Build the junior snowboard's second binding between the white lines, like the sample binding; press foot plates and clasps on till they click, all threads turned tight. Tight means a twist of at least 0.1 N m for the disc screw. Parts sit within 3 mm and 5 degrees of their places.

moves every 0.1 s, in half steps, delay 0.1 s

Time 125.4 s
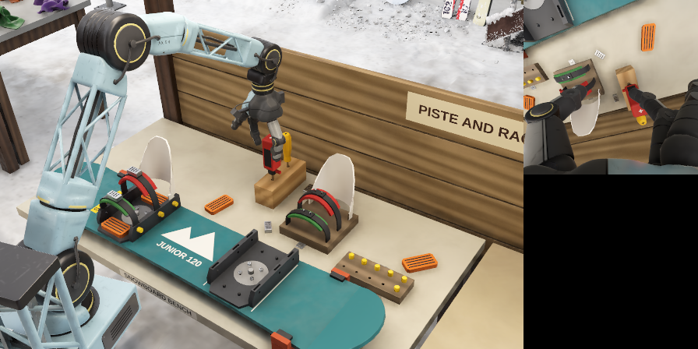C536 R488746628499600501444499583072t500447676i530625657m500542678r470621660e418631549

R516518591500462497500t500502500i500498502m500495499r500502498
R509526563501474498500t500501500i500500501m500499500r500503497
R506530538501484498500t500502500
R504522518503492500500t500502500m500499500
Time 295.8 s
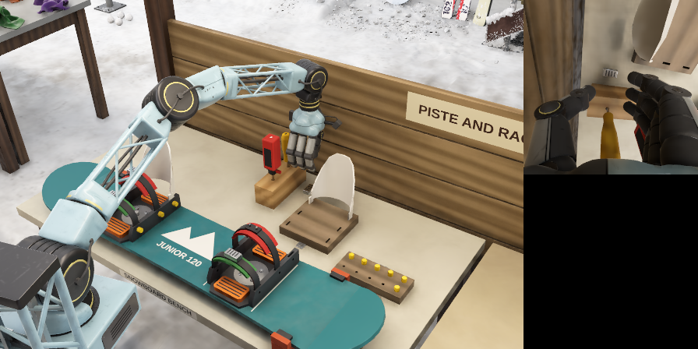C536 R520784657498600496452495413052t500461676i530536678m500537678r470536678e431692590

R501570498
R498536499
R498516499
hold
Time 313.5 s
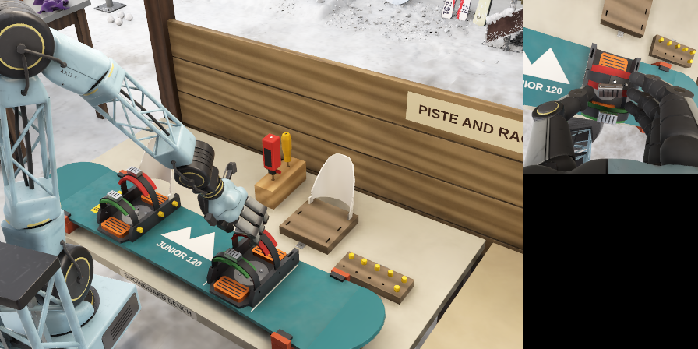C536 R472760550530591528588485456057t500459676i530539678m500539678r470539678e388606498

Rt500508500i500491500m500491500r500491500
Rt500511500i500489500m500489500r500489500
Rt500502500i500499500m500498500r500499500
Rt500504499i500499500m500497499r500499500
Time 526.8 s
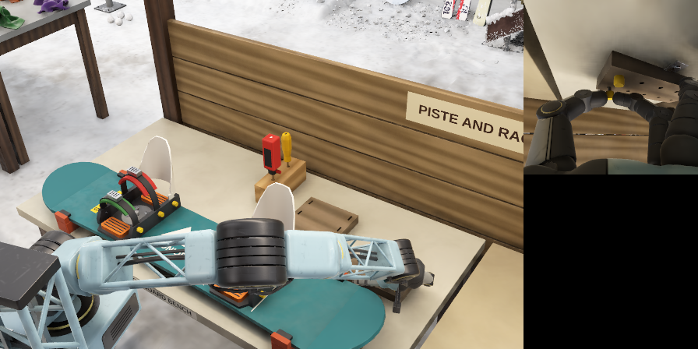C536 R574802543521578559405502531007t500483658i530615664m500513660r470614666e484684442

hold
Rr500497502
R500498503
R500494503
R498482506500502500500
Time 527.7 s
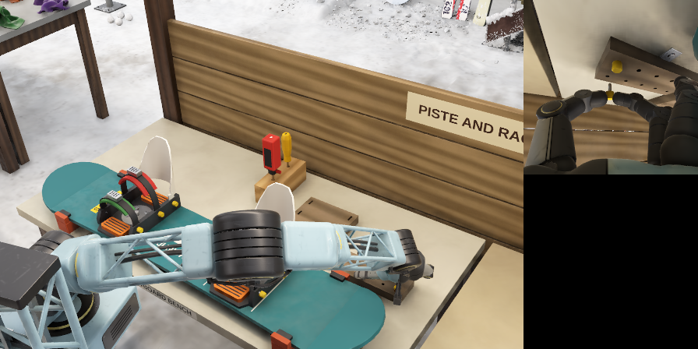C536 R573795545518579559404501528007t500483658i530610668m500513660r470609669e483680444

R440402547475464513500
R429400556469458517500e483424601
R422402558464456517500e484432609
R415404561462454516500e483442611
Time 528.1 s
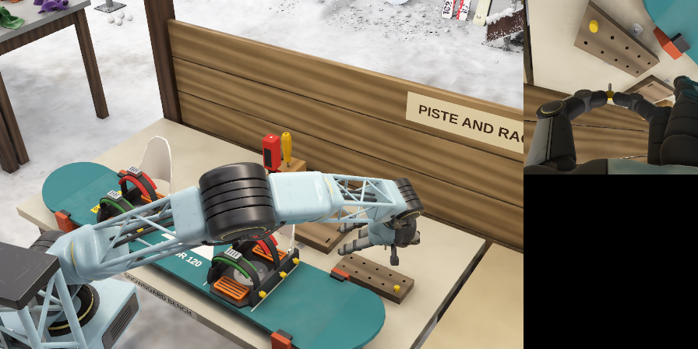C536 R561777553499588548400495506007t500483658i530610669m500513660r470609669e479665458

R411406560461454515500
R407412557459452511500
R402418558455452509500
R392428558452450506500
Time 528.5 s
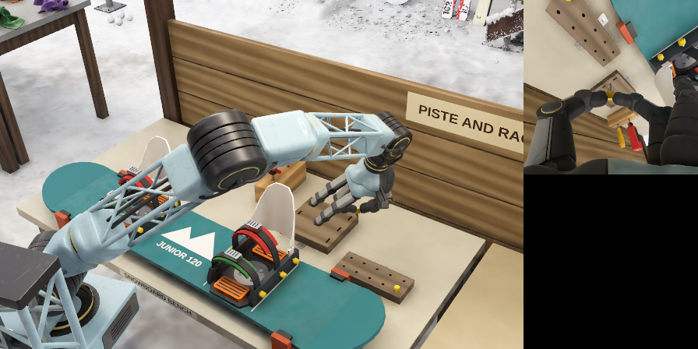C536 R543758564480596519404484478007t500483658i530610669m500513660r470609669e475653479

R386438556449450504500
R380446554447450497500
R374452549448450492500
R369462545449452488500
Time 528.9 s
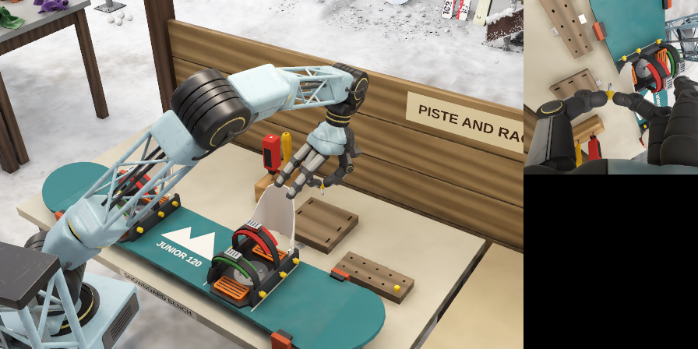C536 R520745574479596480416472454007t500483658i530610669m500513660r470609669e466645502

R365478540449454484500e438472593
R367502534450456479500e441480589
R372528528456458476500
R382556522463462476500
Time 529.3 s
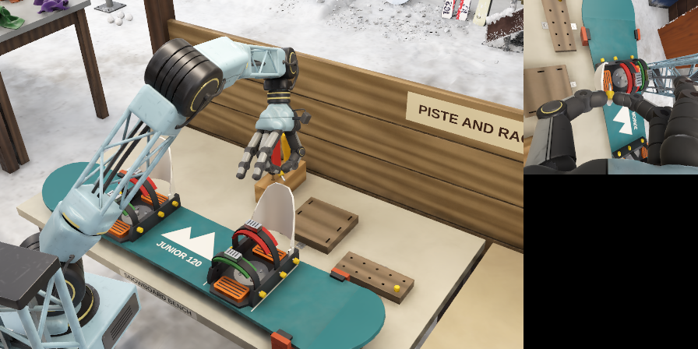C536 R494740581502584446429462440007t500483658i530610669m500513660r470609669e453638520

R391580517470468477500
R409602510476474479500
R427614506482480481500e501554587
R445622503488486486500e514566579
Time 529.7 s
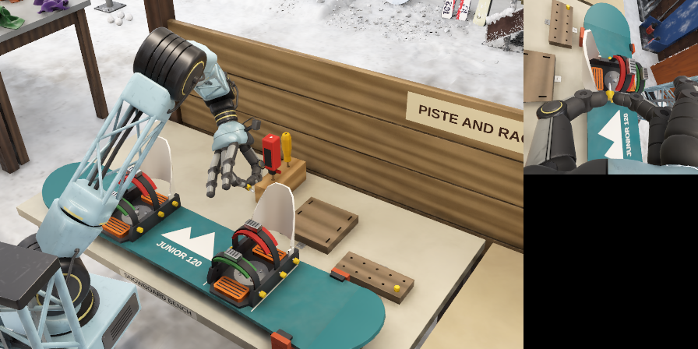C536 R473755584529567432437460433007t500483658i530610669m500513660r470609669e445641538

R464622500493490489500e519570570
R480608497496494495500
R491590495498496499500
R499566494500498500500
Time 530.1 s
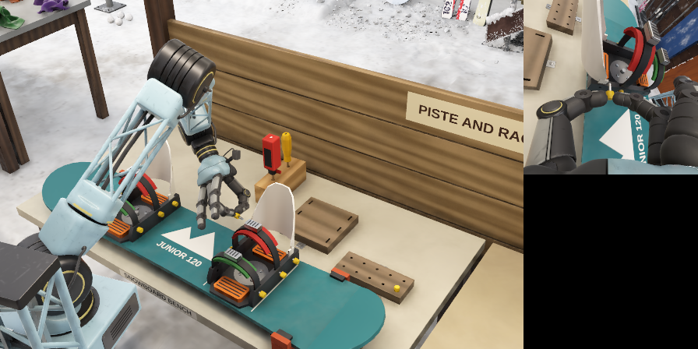C536 R465779584540559430439460431007t500483658i530610669m500513660r470609669e448655553

R504544495
R505524496
R504512498
hold
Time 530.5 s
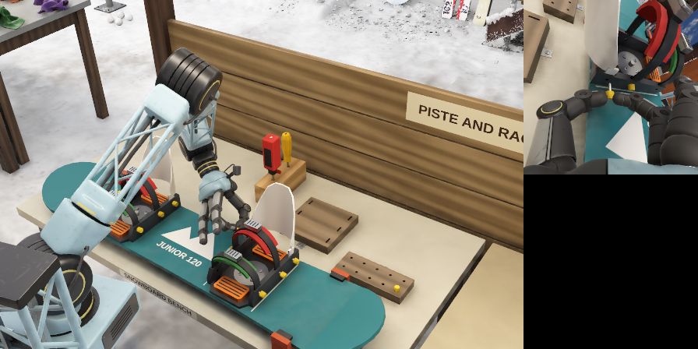C536 R465789583541559430440460431007t500483658i530610669m500513660r470609669e450661557

R500502500
Ri500501499r500501499
hold
hold
R503502500
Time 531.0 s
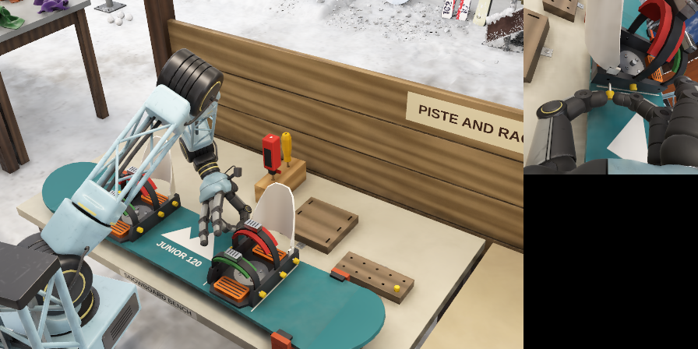C536 R465790583541559431440460431007t500483658i530610668m500513660r470610668e451661557

R507504498
R508506496
R506504495
hold
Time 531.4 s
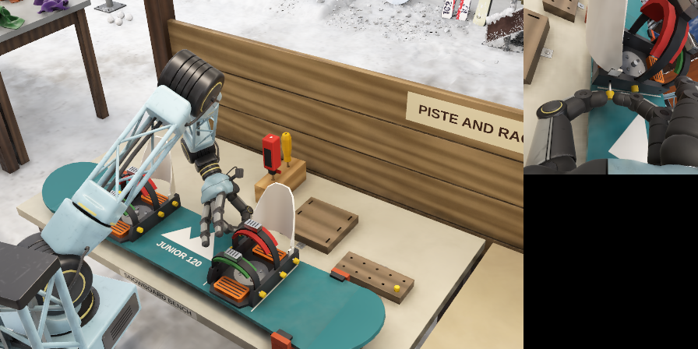C536 R467791583541559431440460431007t500483658i530610668m500513660r470610668e451662557

R501502498
hold
hold
hold
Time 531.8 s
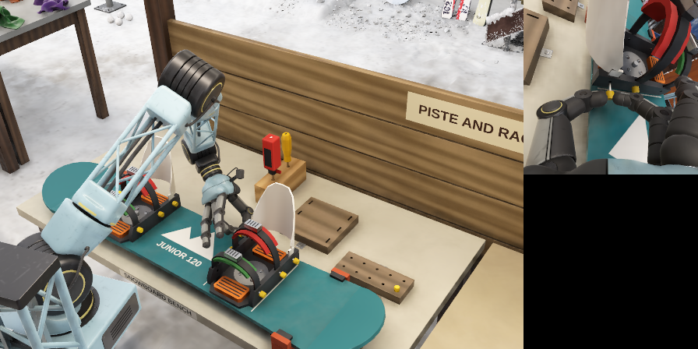C536 R467791582541559431440460431007t500483658i530610668m500513660r470610668e452662557

R502498497
R505500496
R506500495
R505500496
hold
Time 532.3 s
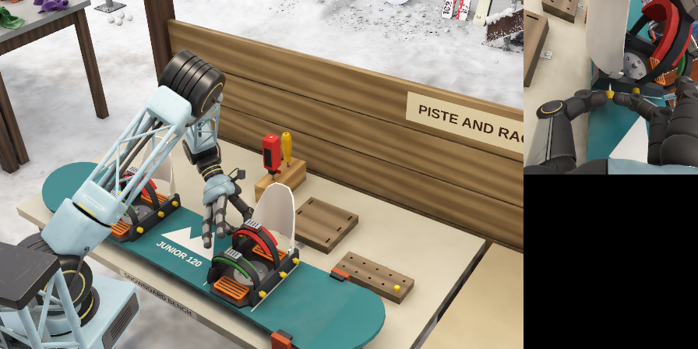C536 R468791582541559431440460431007t500483658i530610668m500513660r470610668e452662557

hold
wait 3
R504500498
R506500495e508502493
R512498491
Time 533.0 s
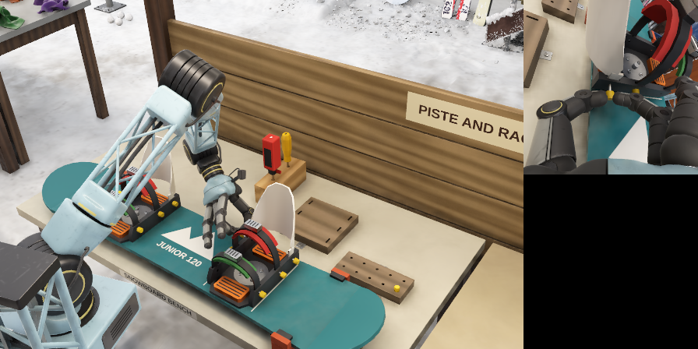C536 R468791581541559431440460431007t500483658i530610668m500513660r470610668e452662556

R513500490
R511500493
R506500495
hold
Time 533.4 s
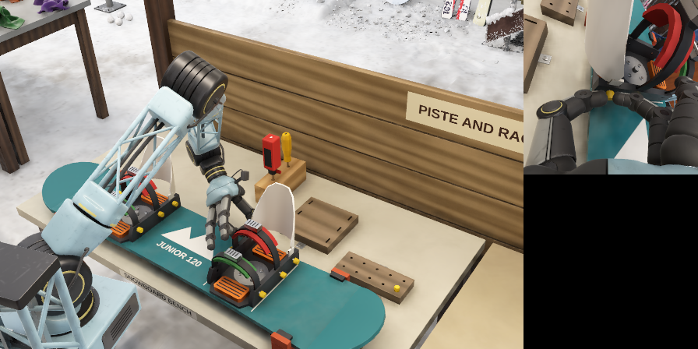C536 R471791580541559431440460431007t500483658i530610668m500513660r470610668e453662555

hold
hold
R501498498
R504498498
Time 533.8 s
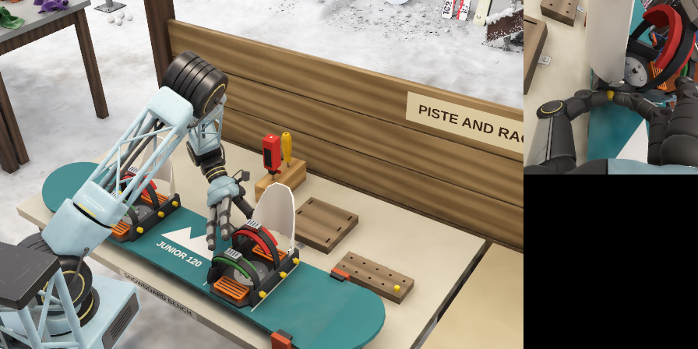C536 R471791579541559431440460431007t500483658i530610668m500513660r470610668e453661554

hold
hold
hold
Rt500501499m500498499
Rt500500499m500499500
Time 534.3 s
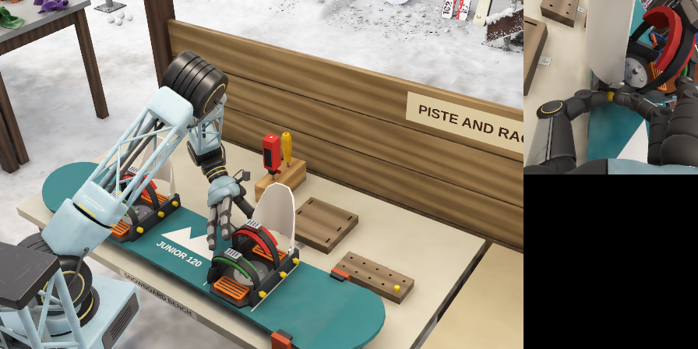C536 R471791579541559431440460431007t500483658i530610668m500513660r470610668e453661554

Rt500499500m500501500
hold
Rt500498500m500502500
Rt500497500m500502500
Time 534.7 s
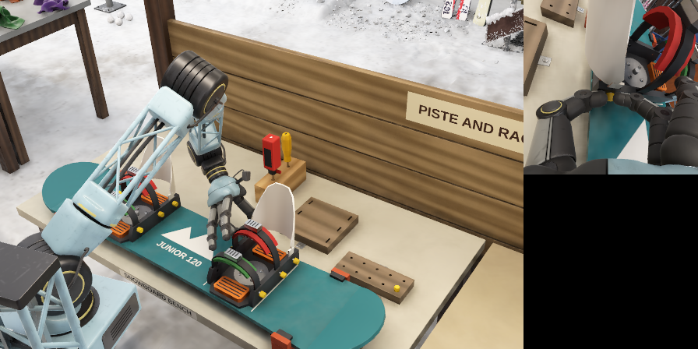C536 R471791579541559431440460431008t500483658i530610668m500514660r470610668e453661554

Rt500494500m500505500
Rt500494501m500504500
Rt500495501
Rt500496501
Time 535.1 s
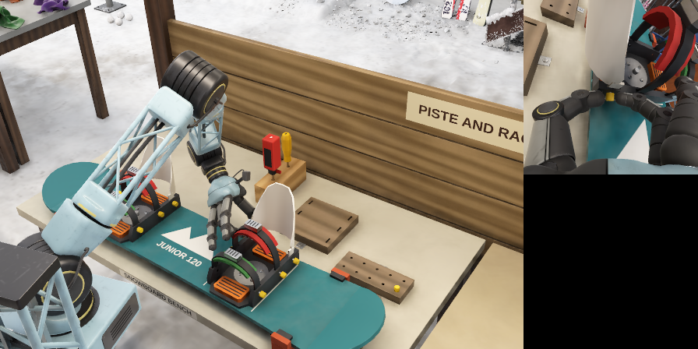C536 R471791579541559431440460431016t500478658i530610668m500517661r470610668e453661554

R497498500
R495492504
R491472505t500500501i500502499m500501500r500502499
R488444509t500503500i500508495r500508495
R491410508i500510492r500511492e473444469
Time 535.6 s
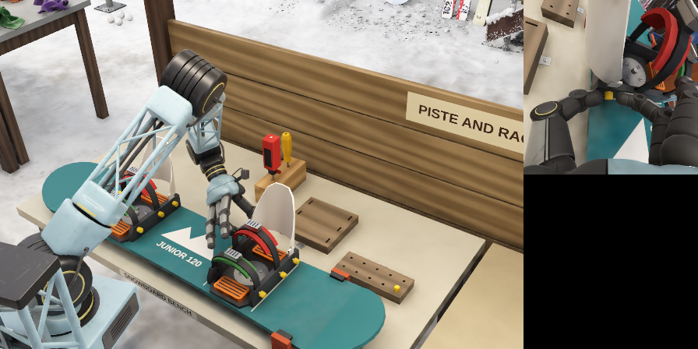C536 R470789580541559431440460431020t500475659i530611667m500519661r470611668e452660554

R495384504t500503499i500509492r500510492e467430454
R500368500i500505495e460422447
R498362499i500503497m500500499r500505496e454422444
R504368498500504500500i500503498e458432447
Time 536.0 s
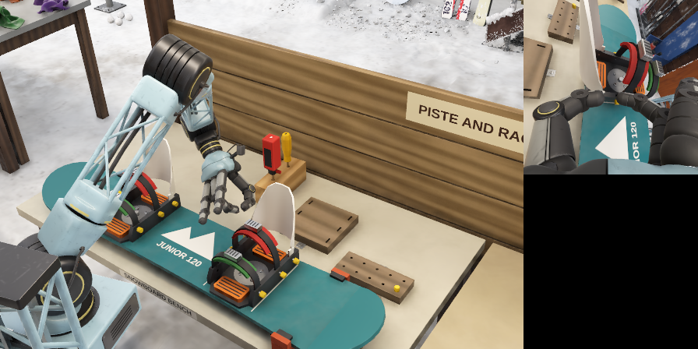C536 R469767581541560431440460430018t500478658i530617663m500519661r470620661e446646545

R510382497500510503500r500504496e465446450
R523410490504524505500e488468460
R539446485507540511500i500505496e517494468
R554478479512554514500i500505496e542514469
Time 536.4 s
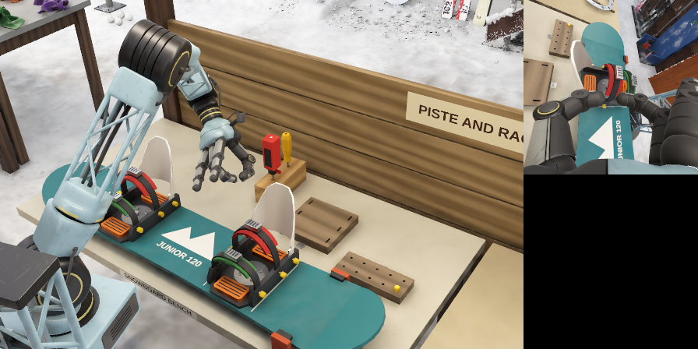C536 R471743580535562430436461434018t500478658i530618663m500519660r470624658e439634535

R561494477516562515500i500505496e551522466
R561500474519566512500i500504496e552520459
R559498473521566509500e548516454
R560500471524566506500
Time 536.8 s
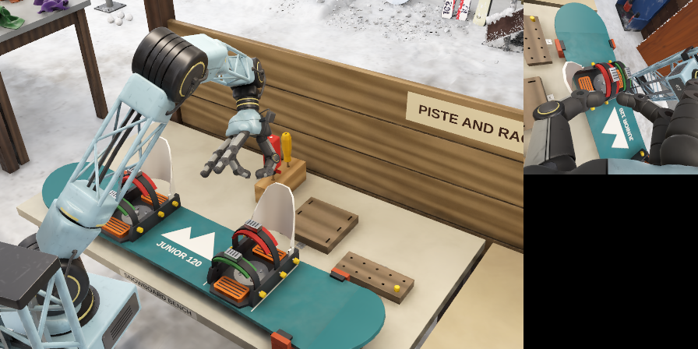C536 R481740576499571430418459460018t500478658i530623659m500519660r470624657e448637528

R559500470525566504500
R557498468524566501500
R556498470525564497500
R556498470523566493500
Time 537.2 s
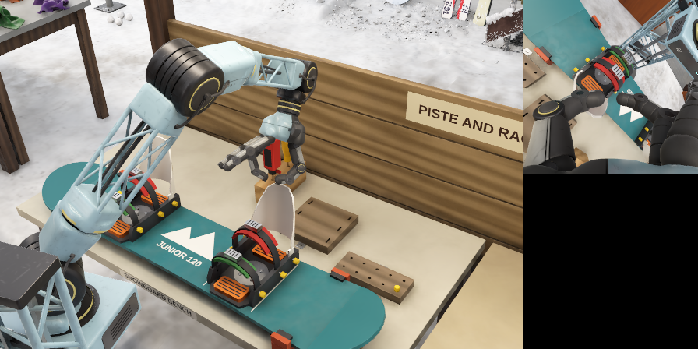C536 R492740571468581451408460494018t500478658i530625657m500519660r470625657e455639517

R553498470523566490500
R552500469523568487500
R552500469522566484500
R550498468519568482500
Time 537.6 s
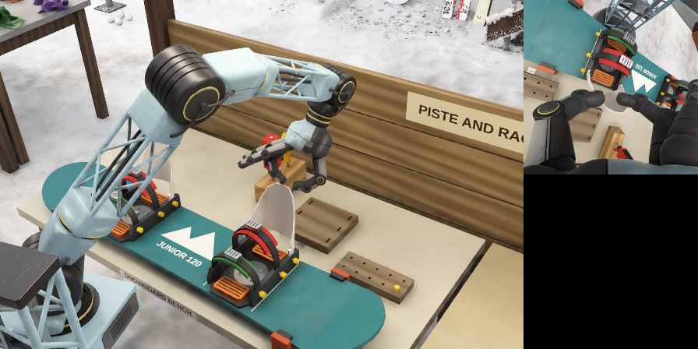C536 R502740566458588478411464527018t500478658i530625657m500519660r470625657e456636504

R549500470518568481500
R548500471514568478500
R548500471511568476500
R546498473507568475500
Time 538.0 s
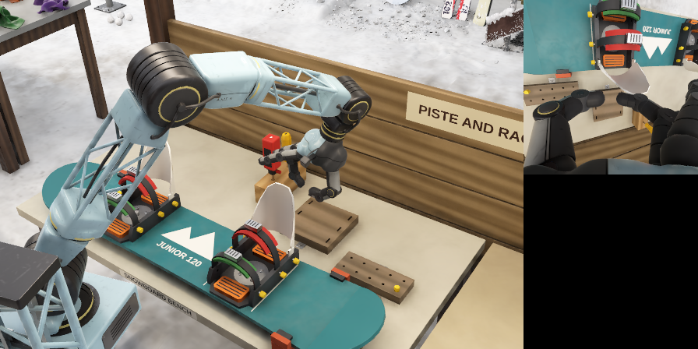C536 R513740561466593508428468562018t500478658i530625657m500519660r470625657e449629493

R545500474505568474500
R547500476501570473500
R546500477498570473500
R544500479495568474500
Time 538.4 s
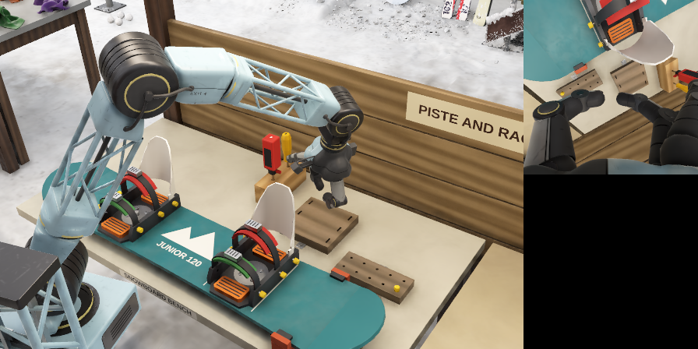C536 R525740555493597524466475591018t500478658i530625657m500519660r470625657e439622490

R543502480491566475500
R541502483490564477500
R538500487488560480500
R537500485486556482500
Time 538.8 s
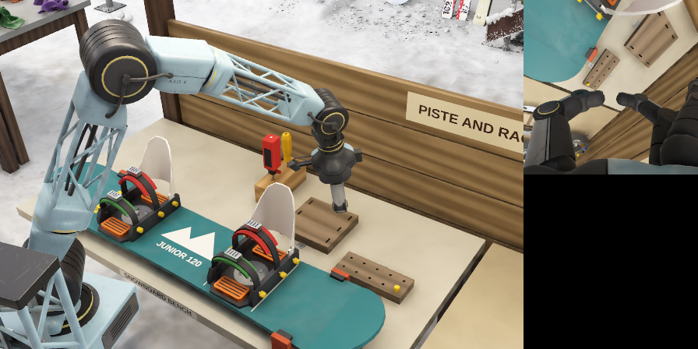C536 R535740551519597517508481598018t500478658i530625657m500519660r470625657e430618496

R537500485485554483500
R535502487484554485500
R536502490481554485500
R541502489480558487500e520530576
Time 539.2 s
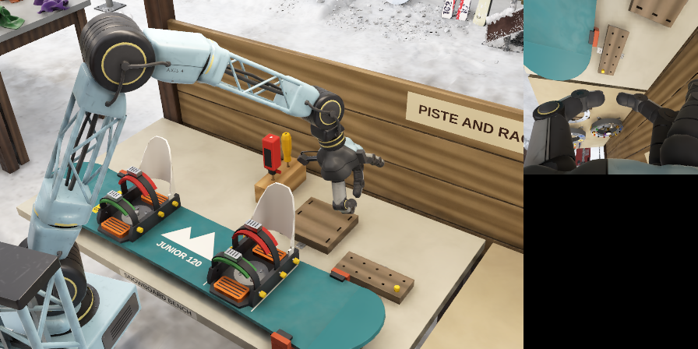C536 R543740547532595499544486589018t500478658i530625657m500519660r470625657e429619507

R547502486477564487500e533544584
R552502482475570490500
R554500486473572492500e566574591
R553502488472570496500e585584566
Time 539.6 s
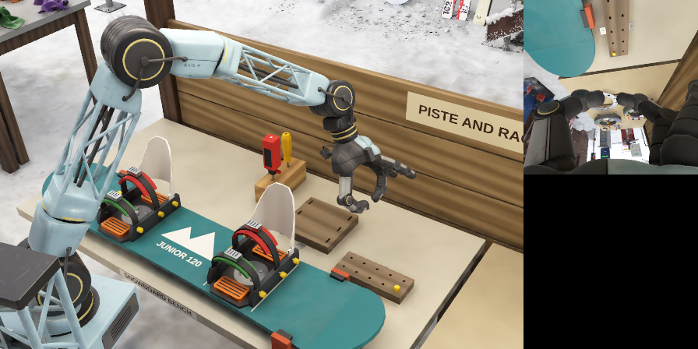C536 R552740543532591472578492562018t500478658i530625657m500519660r470625657e435627523

R549502485474566498500e601592540
R546504483477560500500e599598529
R541504486479552501500e588602530
R537506488482546504500
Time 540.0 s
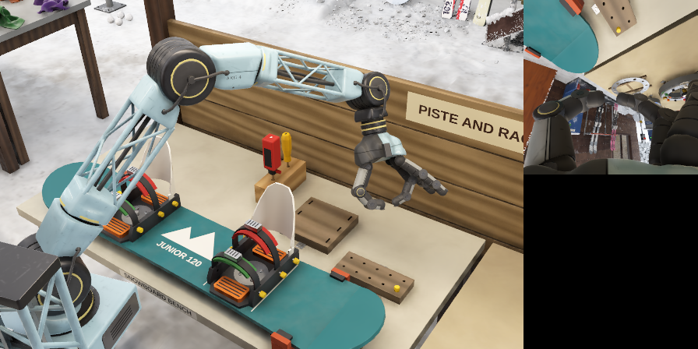C536 R562740540513584447598498521018t500478658i530625657m500519660r470625657e453644533

R531524489484542505500
R526554490486534505500
R518592493490524503500
R507618498
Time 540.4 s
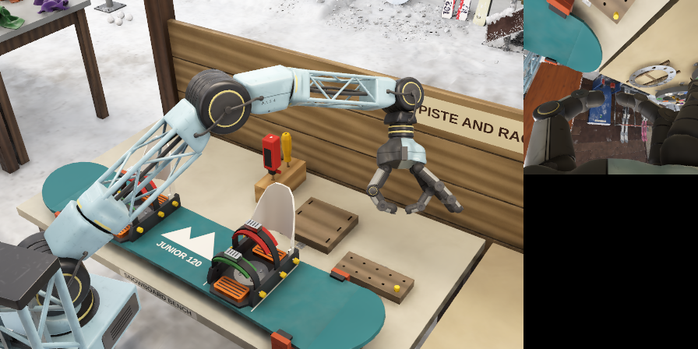C536 R569745537493578438600501491018t500478658i530625657m500519660r470625657e469666538

R500632500497502500500
R497636500
R499638502
R500634500
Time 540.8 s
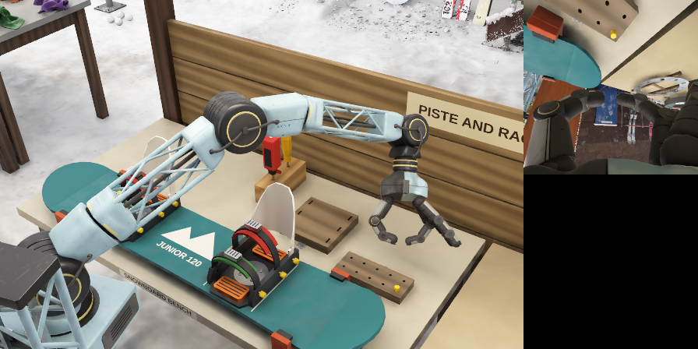C536 R570767537489577437599502485018t500478658i530625657m500519660r470625657e475680542

R498618499e524558506
R500588500
R498556499
R499528502
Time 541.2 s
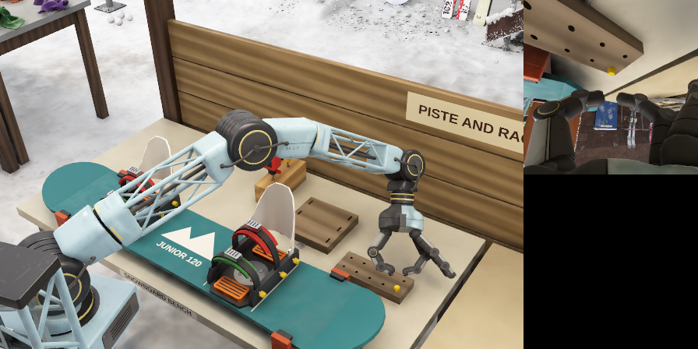C536 R570794537489576436599502486018t500478658i530625657m500519660r470625657e479692543

R499510502
hold
hold
hold
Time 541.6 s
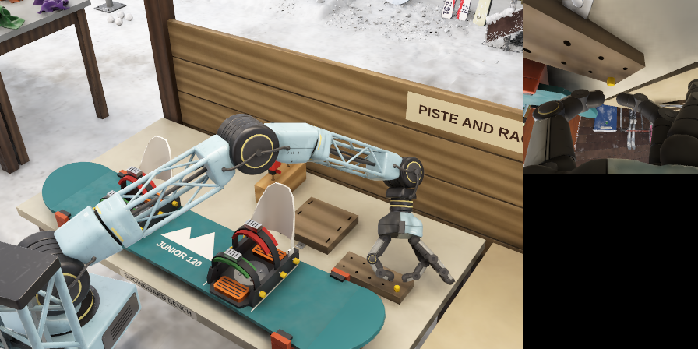C536 R569798537490577437599501486018t500478658i530625657m500519660r470625657e480694544

R500508500
R502516501
R503526502
R504528501
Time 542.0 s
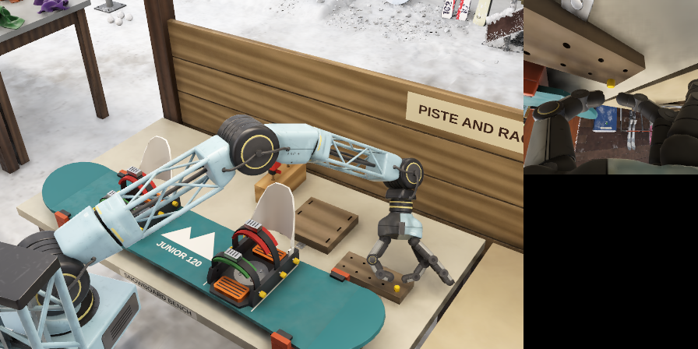C536 R570800537490577437599501486018t500478658i530625657m500519660r470625657e480695544

R503522500
R500512500
hold
hold
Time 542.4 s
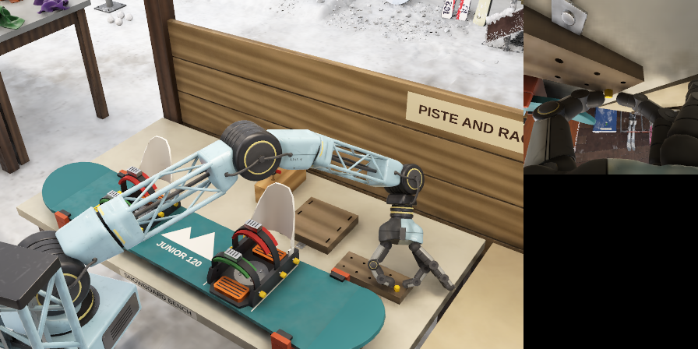C536 R570804537490577437599501486018t500478658i530625657m500519660r470625657e481699544

hold
R500500500t500502500m500499500
Rt500505500m500495500
hold
Rt500504500m500495500
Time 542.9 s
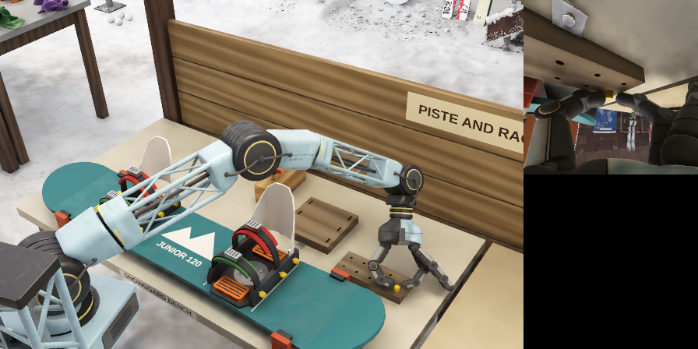C536 R570805537490577437599501486013t500481658i530625657m500517660r470625657e481699544

Rt500504500m500495500
Rm500495500
Rt500499499m500499499
Rt500501498i500495504m500497498r500496504
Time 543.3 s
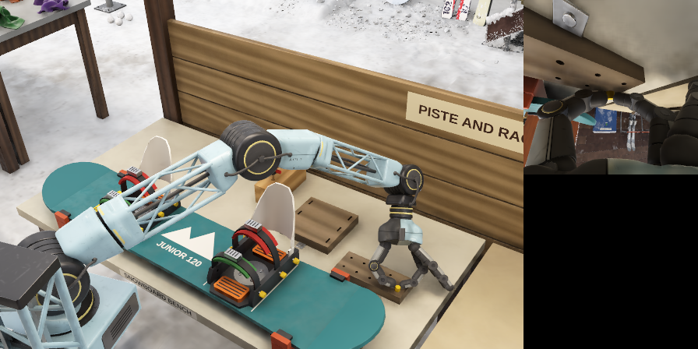C536 R570804537490577437599501486007t500483659i530625657m500513661r470625657e481699544

Ri500493506r500493506
Rt500503499i500493506m500497499r500493506
Ri500493505r500494505
R500498500i500492506r500493505
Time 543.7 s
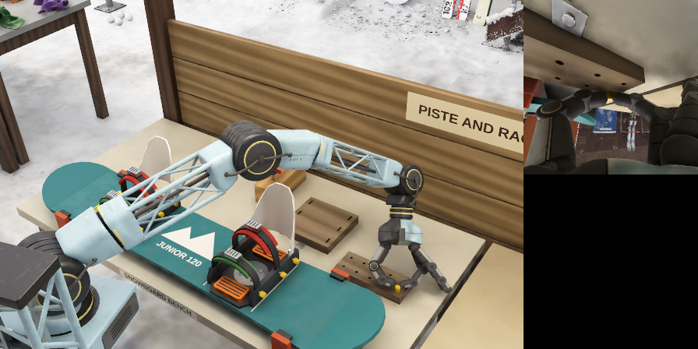C536 R570805537490577437599501486007t500483658i530618662m500513660r470618662e481699544

R500494500i500493505
R500490500i500495504m500496498
R500488500i500497502r500496503
R500488500
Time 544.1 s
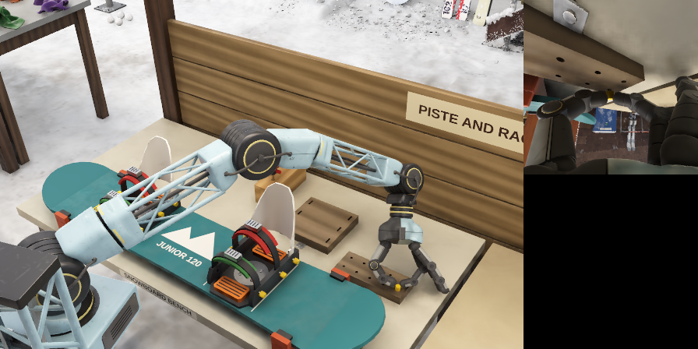C536 R570804537490577437599501486007t500483658i530611667m500513660r470612667e481698544

R500490500
hold
hold
hold
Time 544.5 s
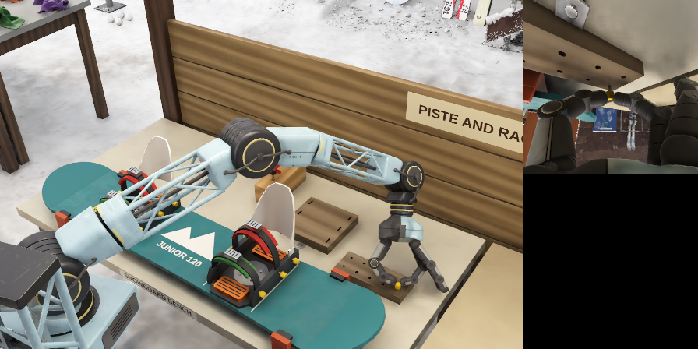C536 R570802537490577437599501486007t500483658i530610668m500513660r470610669e481697544

R500496500
R497490500503498500500
R492480501504492498500
R483468502506484499500
R471458505508472499500e451400510
